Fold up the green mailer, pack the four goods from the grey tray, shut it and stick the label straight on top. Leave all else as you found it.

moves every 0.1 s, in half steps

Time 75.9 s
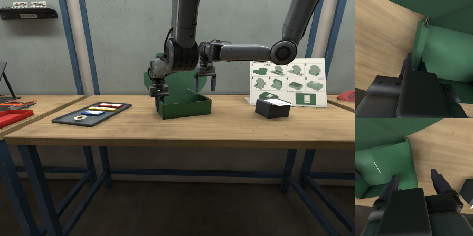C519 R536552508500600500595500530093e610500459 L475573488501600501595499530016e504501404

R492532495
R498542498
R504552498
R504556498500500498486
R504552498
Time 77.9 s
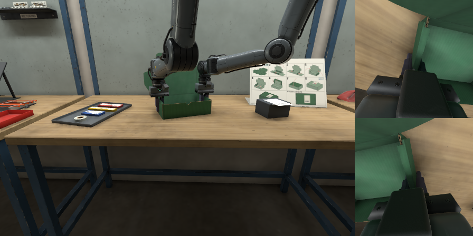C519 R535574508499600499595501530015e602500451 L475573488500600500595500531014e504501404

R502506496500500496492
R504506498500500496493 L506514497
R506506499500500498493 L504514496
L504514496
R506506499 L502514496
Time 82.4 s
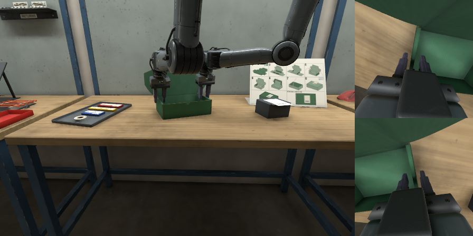C519 R535559509498599514595498531033e609501457 L475559489494599514595502530034e507502396

R499460490470500495500 L507458491471500487500
R499476492480500496500 L505474494483500492500
R500492496 L502492498492500497500
hold
hold
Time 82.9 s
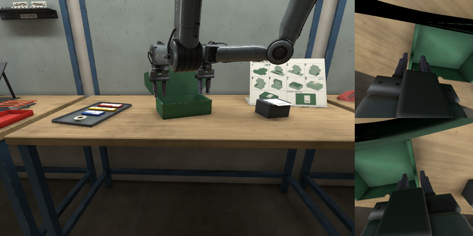C519 R535554507500600500595500530033e607500461 L476554488500600500595500530034e507501403

hold
hold
R498502500
R496502500
hold
hold
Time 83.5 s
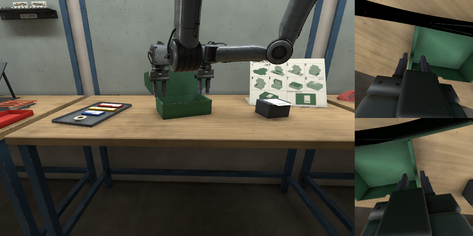C519 R535554507500600500595500530033e606500461 L476554488500600500595500530034e507501403

hold
R523492492 L515496465
R546484482 L531492433
R557482473 L540494419
R548482479 L538492423
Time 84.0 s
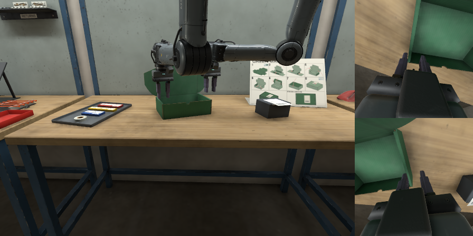C519 R544550503500600500595500530033e616501461 L482552475500600500595500530034e512502392

R527488491 L533490425
L536492423
R500500498 L536492423
L533492429
L520494458
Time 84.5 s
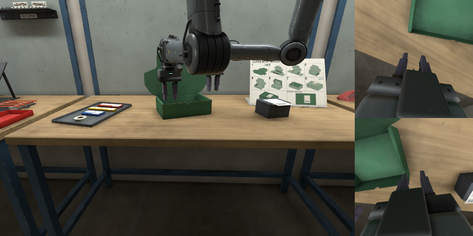C519 R546549502500600500595500530033e620501461 L492549455500600500595500530034e519499370

L507498487
L500500502
hold
hold
hold
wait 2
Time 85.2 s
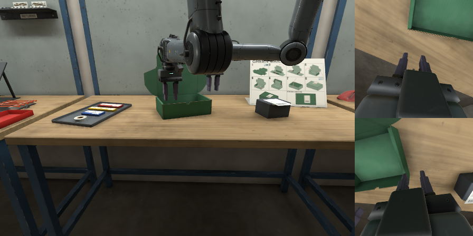C519 R546549502500600500595500530033e620501461 L492549454500600500595500530034e520499368

L498500500
hold
hold
hold
B501500497
B502501486
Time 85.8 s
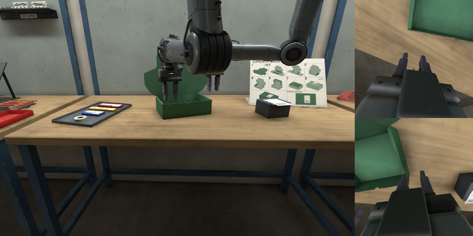C519 R547549503500600500596500529033e620501461 L492549455500600500596500529034e520499369

L500500502 B504502472
B507503458
B509504446
B510505437
B511505431
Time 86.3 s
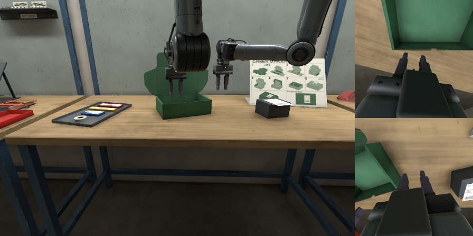C519 R562549509500600500599500511033e625501455 L498549473500600500599500511034e510499381

B512505429
B512505430
B511505434
R500502498 B509504441
B508503451
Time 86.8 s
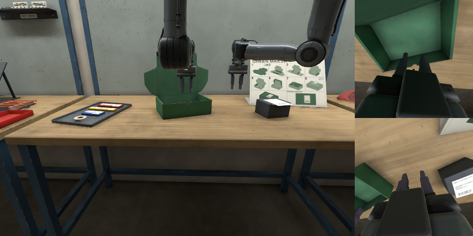C519 R582549512500600500599500486033e630501444 L512549493500600500599500485034e500499402

B506503463
B504502477
hold
hold
hold
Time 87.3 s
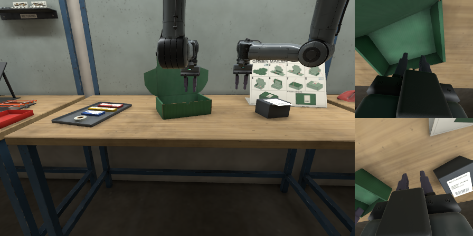C519 R587549512500600500598500480033e631501440 L516549497500600500598500480034e498499409

hold
hold
hold
L455498492502486502504
L407498481504470502507
L390498477504464502500
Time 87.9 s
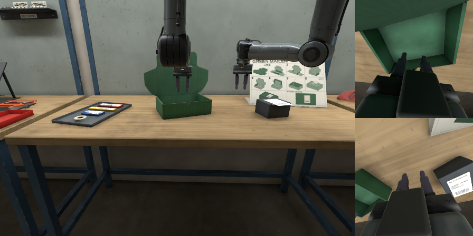C519 R586549512500600500598500480033e631501440 L502549494499600502600501494041e499498404

L394496478504466502505
L393496480506466503500
L389496481506464505503
L389496479504464504500
L389496479504464504503
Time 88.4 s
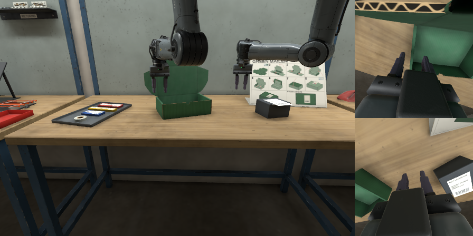C519 R587549512500600500598500480033e631501440 L473548489496600505596503527050e510496402

L391498479504466504500
L391498481506466505503
L393496488506464505500
L394498496504464504503
L396500512504464504500
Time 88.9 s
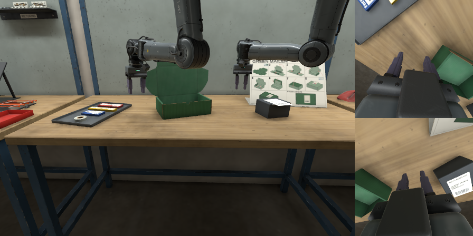C519 R587549512500600500598500480033e631501440 L444547485491599507582504558056e513500415

L401502529504464504503
L409506547504464504500
L414508560504464504503
L419510570506466505500
L420510575506466505504
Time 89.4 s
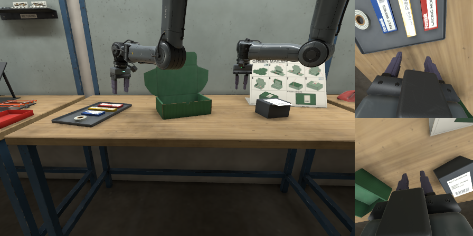C519 R587549512500600500598500480033e631501440 L420550500485599507558503582066e494502432

L422510577504466502500
L422510577506466503503
L422510577506466505500
L426514575504466504500
L438536562504472504500
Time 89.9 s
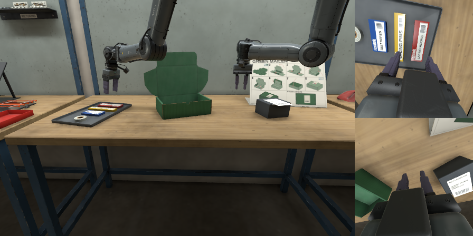C519 R587549512500600500598500480033e631501440 L398554521481598504528501596069e475495454

L455556546504480502500
L482542522
L497514508
hold
hold
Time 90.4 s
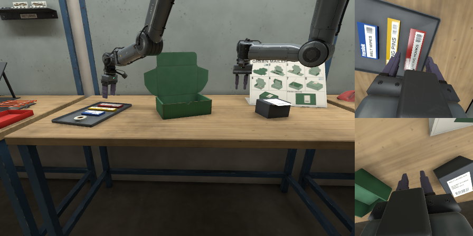C519 R587549512500600500598500480033e631501440 L394561525480598504522500597069e470490463

L500534504502502500503
L498568504502504500500
L502570502500504500500
L502554502
L500530502
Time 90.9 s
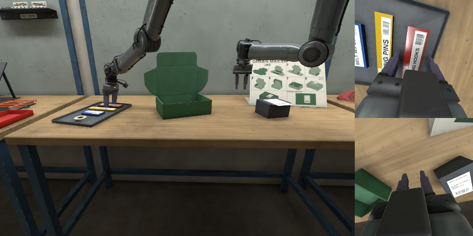C519 R587549512500600500598500480033e631501440 L394575525480598505525500597072e468486468

L500510500
hold
L500500500500500500497
L500500500
hold
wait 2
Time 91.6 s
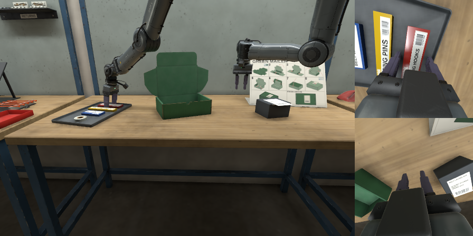C519 R587549512500600500598500480033e631501440 L394576525480598505524500597069e467486468

L500500500500502500497
hold
L500500500500500500497
hold
L500500500500500500497
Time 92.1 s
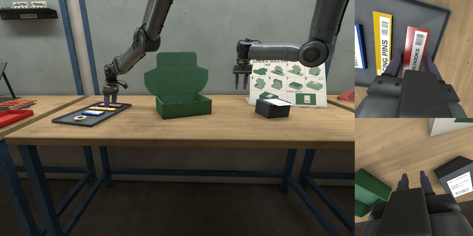C519 R587549512500600500598500480033e631501440 L394576525480598505525500597060e467486468

hold
L500500500500500500497
hold
L500500500500500500497
hold
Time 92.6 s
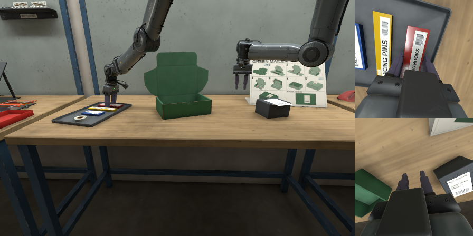C519 R587549512500600500598500480033e631501440 L394576525480598505525500597054e467486468

L500500500500500500497
hold
L500500500500500500497
hold
L500500500500500500497
hold
L500500500500500500497
L500494500500500500497
L500466500
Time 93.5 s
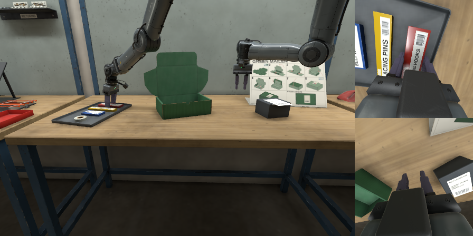C519 R587549512500600500598500480033e631501440 L394574525480598505525500597050e467486468

L500436500
L500422500500500500497
L500426500
L500454500
hold
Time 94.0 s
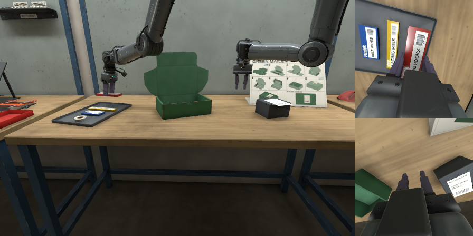C519 R587549512500600500598500480033e631501440 L394558525480598506525500597050e471490463

hold
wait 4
L498498500
hold
hold
hold
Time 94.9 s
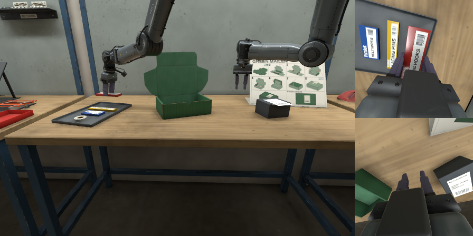C519 R587549512500600500598500480033e631501440 L394558525480598505525500597050e470490463

L528492465500494500500
L553484429500490500500
L567486410500488500500
L563484414500486500500
L560482417500486500500
